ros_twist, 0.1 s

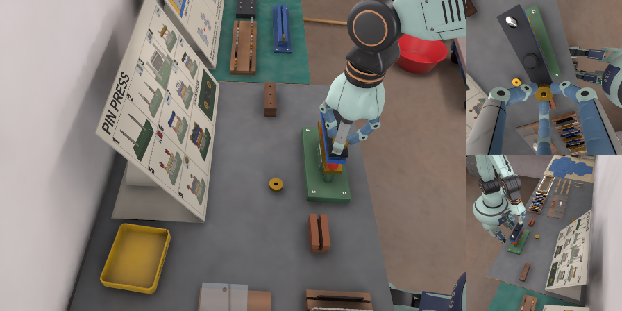R 354 -106 154, 0 0 -100, -85 53 0, 24, tips 0 -21 146, 17 9 145, -17 10 146. Base. Camera 356 408 689, 25 -58 -78, -92 -39 0

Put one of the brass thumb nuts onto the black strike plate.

twist: {linear: {x: -0.001, y: 0.001, z: -0.018}, angular: {x: 0.00, y: 0.00, z: 0.00}}
gripper: {position: 0.009}
thumb: {thumb_x: 0.000, thumb_y: 0.000, thumb_z: 0.000}
index: {index_x: -0.009, index_y: -0.011, index_z: 0.000}
middle: {middle_x: 0.013, middle_y: -0.001, middle_z: -0.004}
cmd_vel: {linear: {x: 0.000, y: 0.000}, angular: {z: 0.00}}
